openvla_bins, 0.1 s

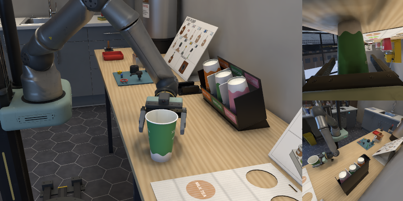R 30 79 851, -11 61 -78, 99 4 -11, 106. Camera 502, 0 -92 -39

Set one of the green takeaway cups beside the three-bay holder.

128 128 128 128 128 128 164
